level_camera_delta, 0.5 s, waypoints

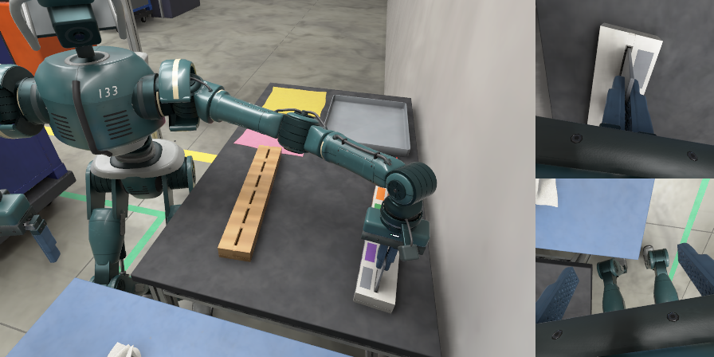R -432 453 360, 0 100 0, -100 0 -8, 110. L 235 554 424, 0 100 0, -93 0 36, 3. Base. Camera 654, 0 62 78, 100 0 0

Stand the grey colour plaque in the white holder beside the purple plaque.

R500500500 L501522500500500500497
